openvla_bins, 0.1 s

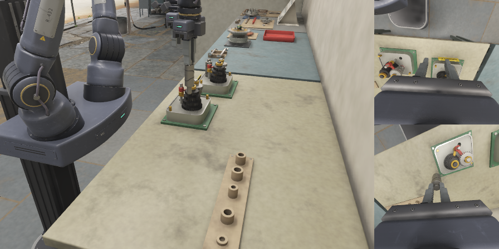R 7 -200 892, 0 87 49, 51 -42 75, 15. L -44 -343 1211, 0 87 49, 29 -46 84, 41. Base. Camera 1358, 0 -87 -49

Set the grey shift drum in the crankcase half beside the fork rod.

124 116 143 127 133 129 0 128 128 128 128 128 128 96 128 128 128
